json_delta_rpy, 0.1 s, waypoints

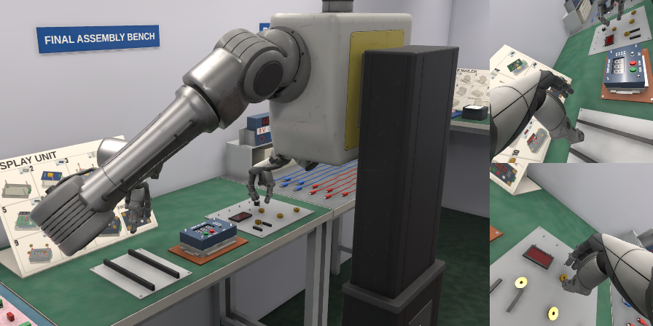R 461 -259 860, 0 1 -100, 100 -1 0, 29, tips 15 27 134, 25 73 135, 7 73 135, -11 44 71. L 506 178 909, 0 0 -100, -64 77 0, 84, tips 11 -1 133, 26 -101 135, 7 -101 135, -11 -43 71. Base. Camera -497 898 1418, 64 -72 -28, -75 -66 0

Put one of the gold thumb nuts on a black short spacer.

{"right": {"position": {"x": 1.0, "y": -7.1, "z": -4.0}, "rotation": {"roll": -0.5, "pitch": -0.1, "yaw": 0.0}, "grip": 0.23, "thumb": {"thumb_x": 0.4, "thumb_y": 5.9, "thumb_z": -1.1}, "index": {"index_x": 0.0, "index_y": -3.8, "index_z": -0.5}, "middle": {"middle_x": 0.0, "middle_y": -1.6, "middle_z": 0.0}, "ring": {"ring_x": 0.0, "ring_y": 0.2, "ring_z": -0.2}}, "left": {"position": {"x": 0.6, "y": 0.8, "z": -0.1}, "grip": 0.82, "thumb": {"thumb_x": 0.4, "thumb_y": 0.8, "thumb_z": 0.0}, "index": {"index_x": 0.0, "index_y": 0.4, "index_z": 0.0}, "middle": {"middle_x": 0.0, "middle_y": -0.2, "middle_z": 0.0}, "ring": {"ring_x": 0.0, "ring_y": 0.0, "ring_z": 0.1}}, "base": {"forward": -0.3, "left": 0.2, "turn_left": 0.0}}
